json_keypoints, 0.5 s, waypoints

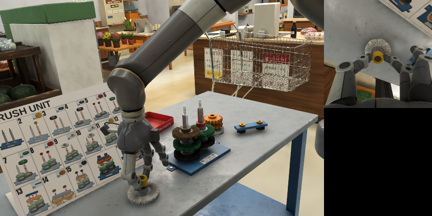R 401 528 857, 0 0 -100, 60 -80 0, 26, tips 0 -26 175, 30 95 176, 0 23 177, -30 98 175. Base. Camera -225 771 1306, 83 -43 -35, -49 -87 -9
{"arm": {"points": [401.7, 528.1, 977.2, 387.5, 546.6, 857.3, 415.2, 509.9, 857.2], "thumb": [0.0, -26.3, 175.4], "index": [30.3, 95.3, 175.9], "middle": [0.0, 23.1, 177.4], "ring": [-30.3, 98.2, 175.2]}, "base": [0.0, 0.0, 0.000]}

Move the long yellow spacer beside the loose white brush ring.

{"arm": {"points": [401.6, 528.2, 966.6, 391.7, 540.3, 846.5, 410.9, 515.3, 846.6], "thumb": [0.0, -12.7, 171.2], "index": [30.3, 95.0, 176.0], "middle": [0.0, 2.1, 169.5], "ring": [-30.3, 97.9, 175.3]}, "base": [0.3, 0.0, 0.000]}
